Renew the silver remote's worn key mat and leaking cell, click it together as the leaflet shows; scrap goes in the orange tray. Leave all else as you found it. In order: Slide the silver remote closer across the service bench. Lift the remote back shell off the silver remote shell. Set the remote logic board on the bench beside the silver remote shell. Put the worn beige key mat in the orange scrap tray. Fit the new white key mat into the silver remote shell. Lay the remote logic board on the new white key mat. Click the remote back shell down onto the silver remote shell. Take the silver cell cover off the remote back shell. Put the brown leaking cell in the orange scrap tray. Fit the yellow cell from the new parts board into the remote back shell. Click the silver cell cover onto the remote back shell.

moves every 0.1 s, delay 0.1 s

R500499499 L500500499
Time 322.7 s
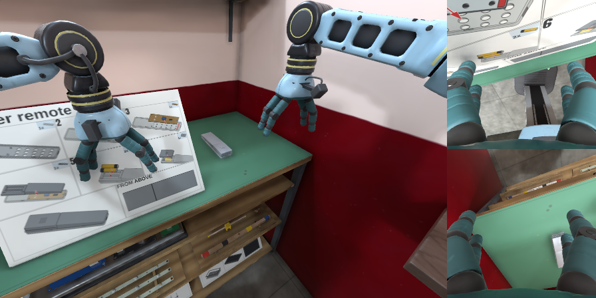C534 R544549351500600500402500481112t519434631i519566631m481566631r481434631e584512287 L445558321500600500598500519112t519566631i519434631m481434631r481566631e401517260 E488534

R500498499 L500498499
R500495499e499496501 L500495499e501496501
R500490499e499491501 L500490499e500491501
R500484499e499484501 L500484499e500485501
R500479498e499479501 L500479499e500479501
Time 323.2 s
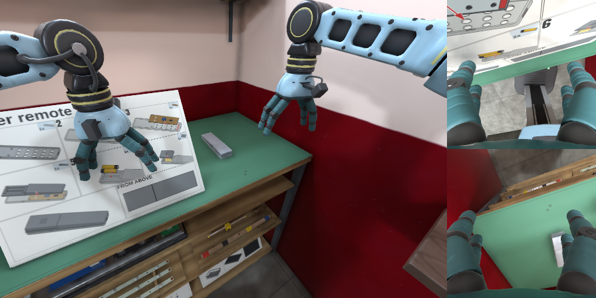C534 R544549351500600500402500481112t519434631i519566631m481566631r481434631e583512287 L445558321500600500598500519112t519566631i519434631m481434631r481566631e401517260 E488534

R500474499e499475501 L500473499e501475501
R500468499e498472501 L500468499e502472501
R500465499e497471502 L500465499e502470501
R500465499e497471501 L500466499e502470501
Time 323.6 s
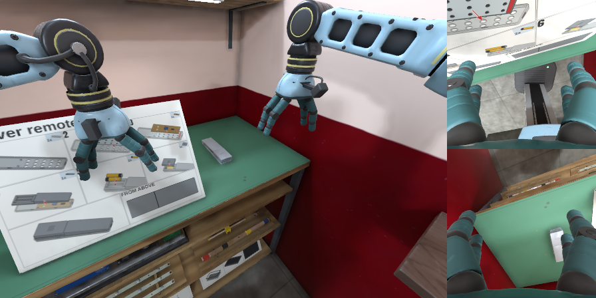C534 R544549351500600500402500481112t519434631i519566631m481566631r481434631e583512287 L445558322500600500598500519112t519566631i519434631m481434631r481566631e401517260 E488534

R500468498e498471501 L500468498e501471501
R500470498e498472501 L500470498e501472501
R500472498e499473501 L500472499e500473501
R500472499e498473501 L500472499e501473501
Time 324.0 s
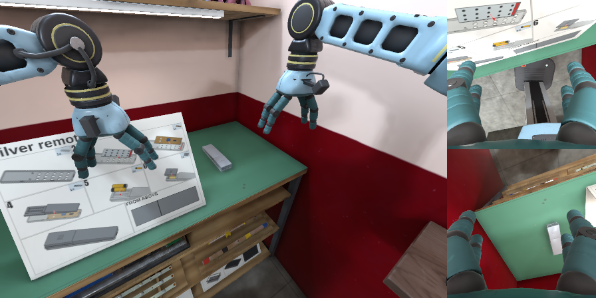C534 R544547351500600500402500481112t519434631i519566631m481566631r481434631e583512287 L445556321500600500598500519112t519566631i519434631m481434631r481566631e402517260 E488534

R500473499e499473501 L500473499e500473501
R500472499e498472501 L500472499e500472501
R500472499e499472501 L500472499e500472501
R500471499e499472501 L500471499e500472501
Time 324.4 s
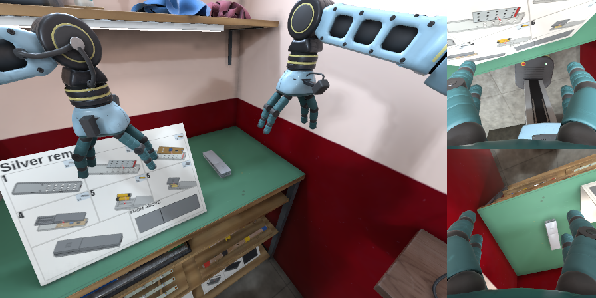C534 R544547351500600500402500481112t519434631i519566631m481566631r481434631e583512287 L445556321500600500598500519112t519566631i519434631m481434631r481566631e402517260 E488534

R499470499e498472502 L500471498e501472501
R500471498e499472501 L500471498e500472501
R500471498e499472501 L500471498e501472501
R500472498e499473501 L500472499e500472501
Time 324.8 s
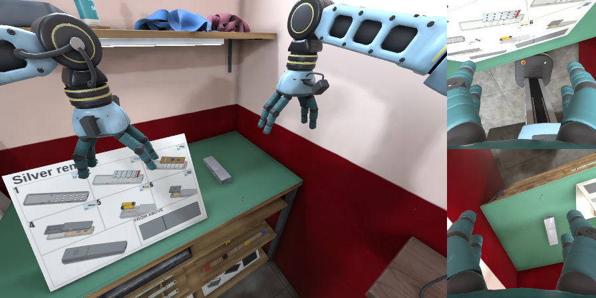C534 R544547351500600500402500481112t519434631i519566631m481566631r481434631e583512287 L445556321500600500598500519112t519566631i519434631m481434631r481566631e402517260 E488534

R500472499e499473502 L500472499e501472501
R500472499e499472502 L500472499e501472501
R500471499e498472501 L500471499e501472501
R500471499e498472501 L500472499e501473501
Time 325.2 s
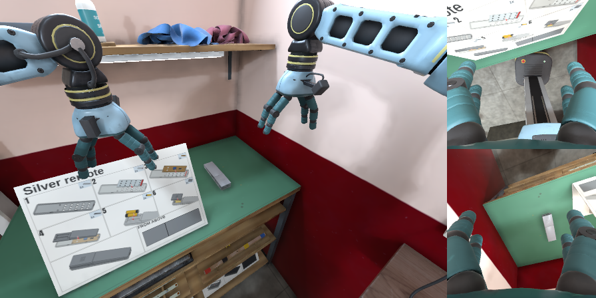C534 R544547351500600500402500481112t519434631i519566631m481566631r481434631e583512287 L445557321500600500598500519112t519566631i519434631m481434631r481566631e402517260 E488534

R500471498e498473501 L500472499e501473501
R500472498e499473501 L500472498e500474501
R500473498e499473501 L500472498e500473501
R500473499e499473502 L500473498e500473501
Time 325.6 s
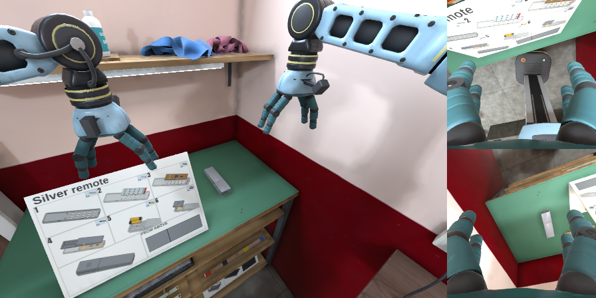C534 R544547351500600500402500481112t519434631i519566631m481566631r481434631e583512287 L445556321500600500598500519112t519566631i519434631m481434631r481566631e402517260 E488534

R500474499e499473502 L499474499e500473501
R500476499e500474502 L499476499e499474501
R500480499e501477501 L500481499e499477501
R500486498e500483501 L500486499e500484501
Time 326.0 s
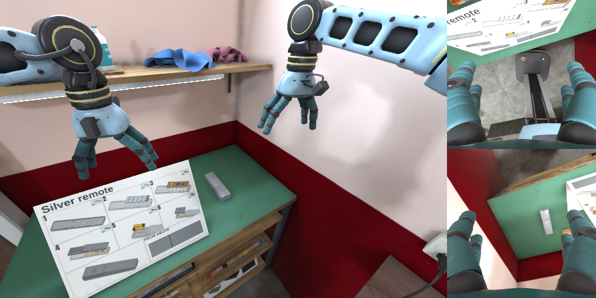C534 R544548351500600500402500481112t519434631i519566631m481566631r481434631e583512287 L445557321500600500598500519112t519566631i519434631m481434631r481566631e401517260 E488534

hold
hold
R500498499
hold
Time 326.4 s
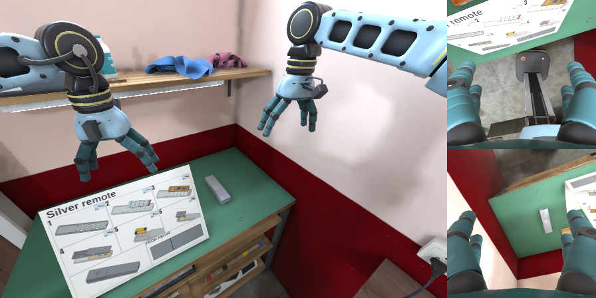C534 R544549350500600500402500481112t519434631i519566631m481566631r481434631e584512287 L445558321500600500598500519112t519566631i519434631m481434631r481566631e401517260 E488534

hold
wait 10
R498510500t500512500i500488500m500488500r500512500 L497500497500492500500
R497523501500499500500e507513509 L494500496500482500500
R496542503500498500500t500511500i500489500m500489500r500511500e511519512 L489501495500468500500
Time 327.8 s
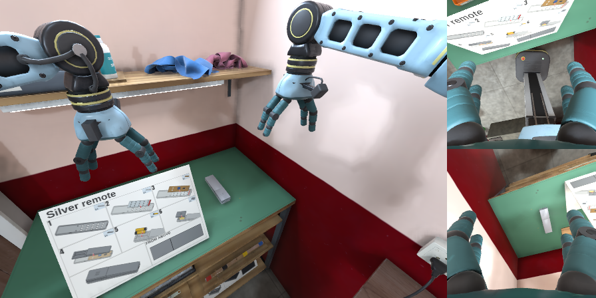C534 R544550351500600500402500481111t519437632i519564632m481564632r481436632e584512287 L445558321500600500598500520112t519566631i519434631m481434631r481566631e401517260 E488534

R495556505500497500500t500510499i500490499m500490499r500510499e513526515 L485501494500457500500
R494567507500497500500t500511500i500490500m500490500r500510500e512529516 L483501493500448500500
R493573508500497500500t500511500i500489500m500489500r500511500e510534518 L481502492500443500500
R492576508501497501500t500503500i500495500m500495500r500505500e507536519 L480502491500441500500
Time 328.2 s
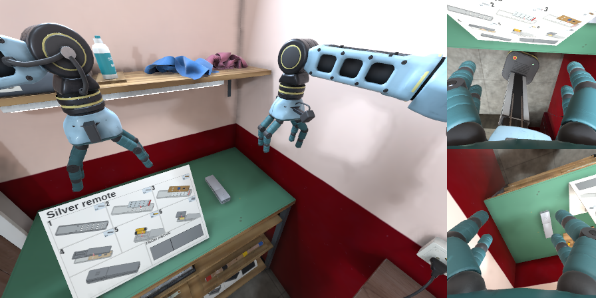C534 R543566353501600500402500479081t519452631i519549631m481549631r481451631e588520291 L441559320500600500581500558112t519566631i519434631m481434631r481566631e399516256 E488534

R492577508501497501500t500514499i500479499m500479499r500521499e503534518 L480502491500440500500
R492577507501496501500t500501500i500499500m500499500r500501500e499531517 L480502491500440500500
R493578507t500515498i500480497m500480497r500520497e494529517 L480502491500440501500
R493578508501496501500t500496500i500505500m500505500r500495500e493534518 L480502491500440501500e493500489
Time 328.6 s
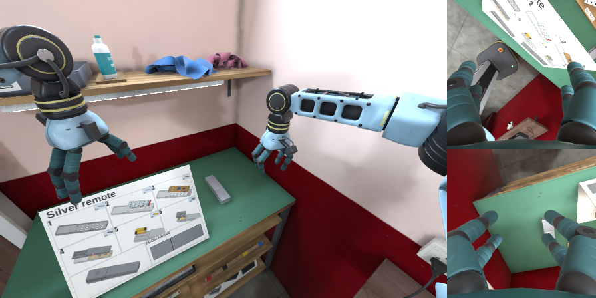C534 R540591356501600499403500475055t519464631i519535631m481535631r481465631e589530297 L434560318501600500528499596112t519566631i519434631m481434631r481566631e397514251 E488534

R493578508501496500500e490538518 L480502492500440500500e491503490
R493578508501496500500e487538518 L481502492500442500500e489508493
R493578508501497500500i500505500m500505500r500495500e483537517 L482502493499446500500e490507494
R493576508501497501500e479536516 L485501493499455500500
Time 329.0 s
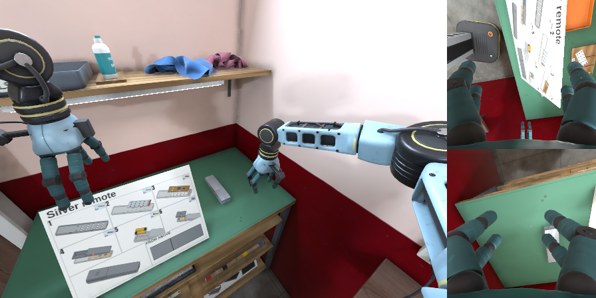C534 R538616359501600499404500471061t519461631i519538631m481538631r481462631e586541303 L428561316500600501462499593112t519566631i519434631m481434631r481566631e394515247 E488534

R494571507501497501500 L488501494500465500500
R495559506 L493500496500478500500
R496545504502498500500
R497527502
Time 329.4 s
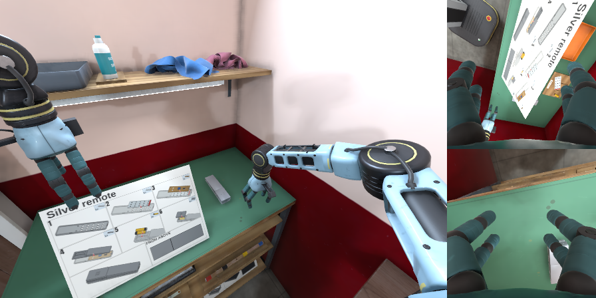C534 R536639361500600499405500468064t519460631i519540631m481540631r481460631e580553307 L423561314500600501426500568112t519566631i519434631m481434631r481566631e391516244 E488534

R499513501501499500500
hold
hold
hold
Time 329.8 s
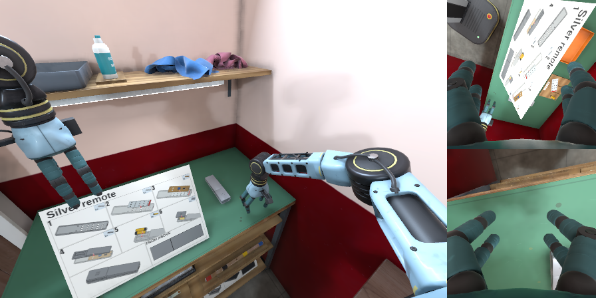C534 R535646362500600500406500467064t519460631i519540631m481540631r481460631e578557308 L423561314500600500424500565112t519566631i519434631m481434631r481566631e391516244 E488534

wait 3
R501498498 L501499497
hold
hold
R500499499
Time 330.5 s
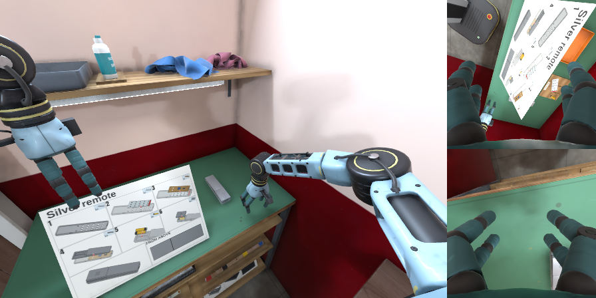C534 R536646362500600500406500467064t519460631i519540631m481540631r481460631e578557308 L423561314500600500424500565112t519566631i519434631m481434631r481566631e391516244 E488534

hold
hold
hold
B503500503
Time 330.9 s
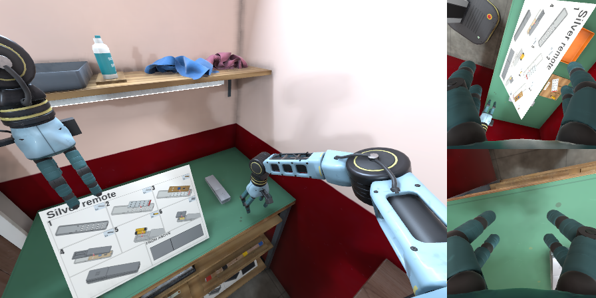C534 R535646362500600500406500467064t519460631i519540631m481540631r481460631e578557308 L423561314500600500424500565112t519566631i519434631m481434631r481566631e391516244 E488534

B512502511
B524504522
B535507532
B541508537
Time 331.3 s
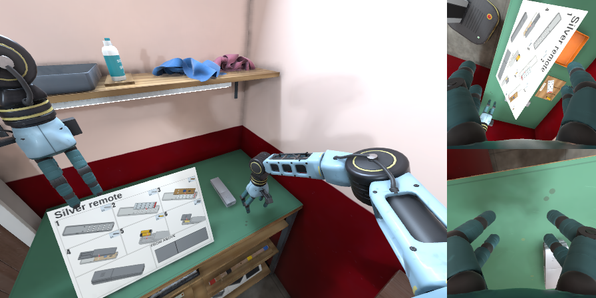C534 R535646364500600500406500467064t519460631i519540631m481540631r481460631e578557308 L423561315500600501424500565112t519566631i519434631m481434631r481566631e391516246 E488534

B543508538
B538507535
B529505527
B517503516
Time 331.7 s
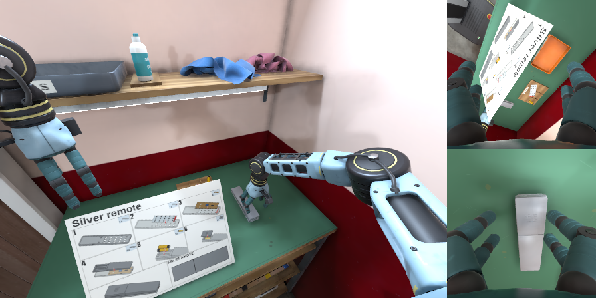C534 R536647361501600499406500467064t519460631i519540631m481540631r481460631e580556304 L423561313500600500424501565112t519566631i519434631m481434631r481566631e393516242 E488534

hold
hold
hold
hold
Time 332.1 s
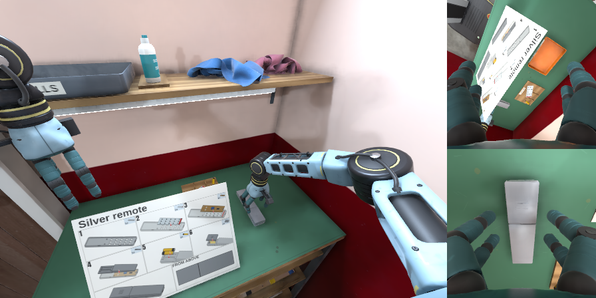C534 R536646362500600500406500467064t519460631i519540631m481540631r481460631e578556308 L423561313500600500424500565112t519566631i519434631m481434631r481566631e391516244 E488534

hold
hold
hold
hold
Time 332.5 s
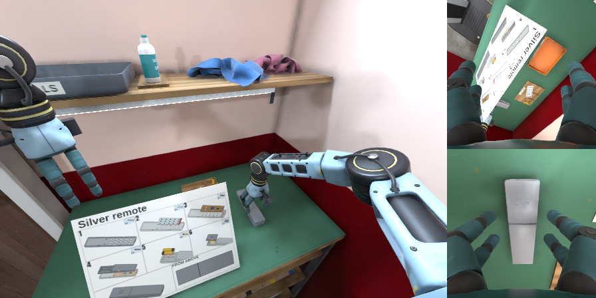C534 R536646362500600500406500467064t519460631i519540631m481540631r481460631e578557308 L423561314500600500424500565112t519566631i519434631m481434631r481566631e392516244 E488534

R497502506 Lt500495500i500505500m500505500r500495500
R493506515t500505500i500492500m500492500r500508500 Lt500488500i500512500m500512500r500488500
R490511523t500501500i500499500m500499500r500501500 Lt500488500i500512500m500512500r500488500
R490515524t500508500i500489499m500489499r500511499 Lt500489500i500511500m500511500r500489500
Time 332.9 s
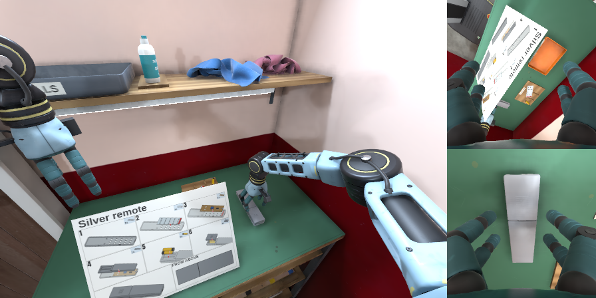C534 R534647365500600499406500467059t519462631i519537631m481537631r481463631e576558309 L423561314500600500424500565100t519558631i519441631m481441631r481559631e391516244 E488534

R492518517t500499500i500502500m500502500r500498500 Lt500489500i500511500m500511500r500489500
R496519509t500499500i500502500m500502500r500498500 Lt500489495i500511497m500511497r500489497
R499519503 Lt500489490i500511493m500511493r500489493
R500517501 Lt500494492i500508492m500508492r500492492
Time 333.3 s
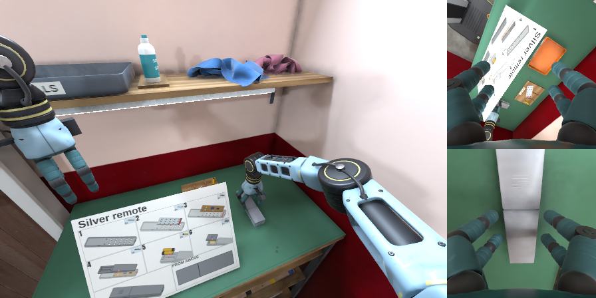C534 R532653371500600499406500467057t519463631i519536631m481536631r481464631e567565310 L423561314500600500424500565073t519544629i519454630m481454630r481546630e391516244 E488534

R501512500 Lt500497495i500505493m500505493r500495493
R500507499 Lt500494500i500510499m500510499r500490499
Lt500499498i500502496m500502496r500498496
Lt500495499i500508499m500508499r500492499
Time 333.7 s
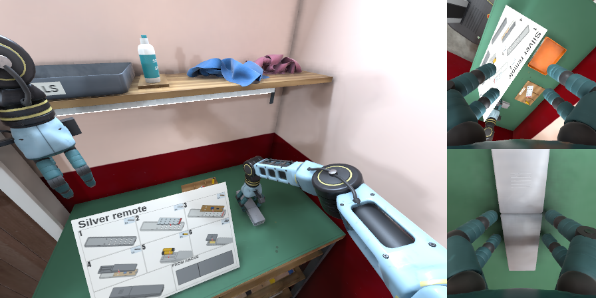C534 R532657371500600500406500467059t519462631i519538631m481538631r481462631e565568310 L423561314500600500424500565056t519537623i519464624m481464624r481536624e391516244 E488534

Lt500491497i500513497m500513497r500487497
Lt500502499i500497498m500497498r500503498
Rt500512500i500488500m500488500r500512500 L501502498500504500500t500505499
L501507495500512500500
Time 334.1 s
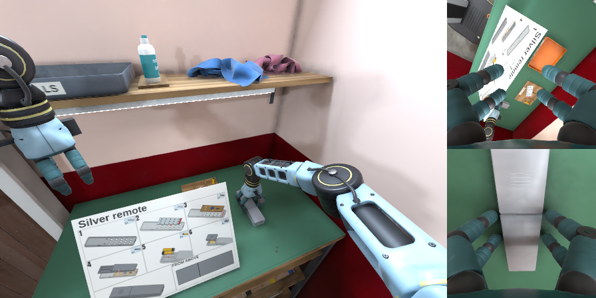C534 R532657371500600500406500467059t519463631i519537631m481537631r481463631e565569310 L423561314500600500424500565048t519533620i519469621m481469621r481531621e391516244 E488534

R501494499t500512500i500488500m500488500r500512500 L501515491500524500500
R500484499t500504499i500492498m500492498r500508498 L501523486500537500500
R505474493t500516495i500473491m500473491r500526491e516480500 L501529483500547500500
R514468482501502500500t500528489i500457480m500457480r500541481e534470497 L502532480500553500500
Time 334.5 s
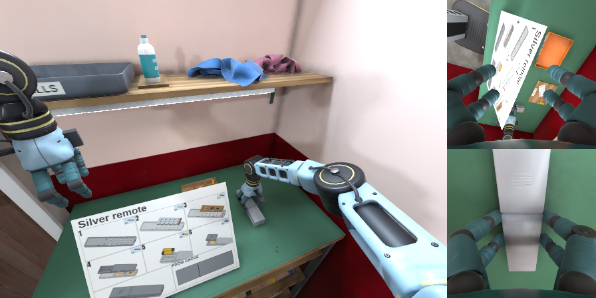C534 R532655371500600500406500467045t519470631i519531632m481531632r481470632e565568310 L423566311500600500445500584059t519538620i519462620m481462620r481538620e389519243 E488534

R528471466500504500500t500531487i500455476m500455476r500545477e552465491 L502533480500554500500
R542481450500506501500e568475480 L503532480500554500500
R550492440499507501500t500529488 L503529482500548500500
R553500435499508501500r500543478e572497463 L503524485500539500500
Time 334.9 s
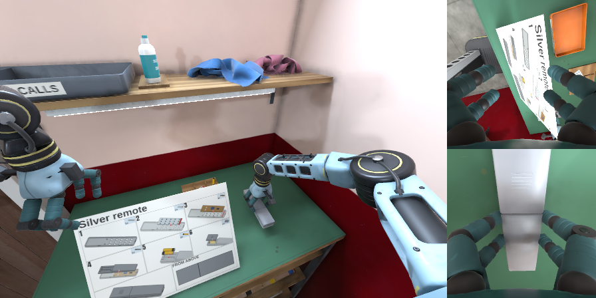C534 R541647361500600501404501471042t519472630i519530631m481530631r481471631e580558307 L424577305500600500502500600060t519538620i519462620m481462620r481538620e384526241 E488534

R545508443499507501500e558505465 L502516490500527500500
R532517459 L501509494500515500500
R519519476499503500500 L500504497500507500500
R509514488
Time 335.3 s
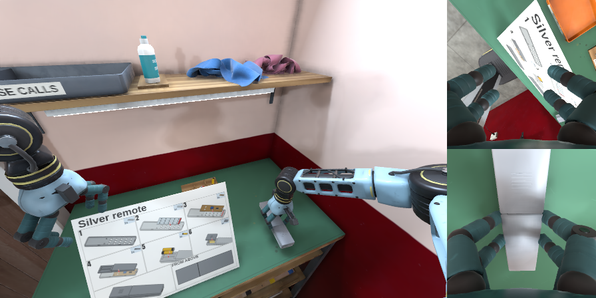C534 R554650345499600501403500478042t519471630i519530631m481530631r481471631e600557296 L424582303500600500532500595060t519538620i519462620m481462620r481538620e380530240 E488534

R503507495 L499500499
R501502497499500500500
hold
hold
